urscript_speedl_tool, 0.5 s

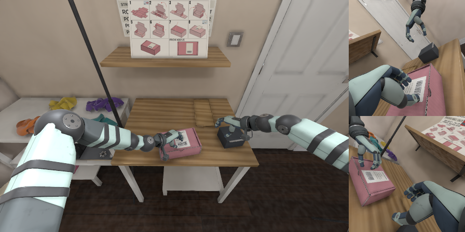R 233 498 441, -29 95 10, -54 -25 81, 49, tips 13 9 105, 18 70 106, 4 70 105, -10 71 102. L 22 568 422, 41 90 18, -59 41 -69, 31, tips 12 -14 105, 18 -58 105, 3 -58 105, -11 -56 102. Base. Head 0 42. Camera 1458, 0 67 74, 100 0 0

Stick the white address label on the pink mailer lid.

speedl(in_tool([0.001, 0.000, -0.001, 0.00, 0.00, 0.00]), a=5) # right
rq_move(98) # right
set_thumb([0.000, 0.000, 0.000]) # right
set_index([0.000, 0.000, 0.000]) # right
set_middle([0.000, 0.000, 0.000]) # right
set_ring([0.000, 0.000, 0.000]) # right
speedl(in_tool([-0.053, 0.107, -0.141, 0.00, 0.00, 0.00]), a=5) # left
rq_move(128) # left
set_thumb([0.002, -0.009, 0.001]) # left
set_index([0.000, -0.008, 0.000]) # left
set_middle([0.000, -0.006, 0.000]) # left
set_ring([0.000, -0.011, 0.000]) # left
set_base([0.000, 0.000, 0.000])
set_head([0.00, 0.00])
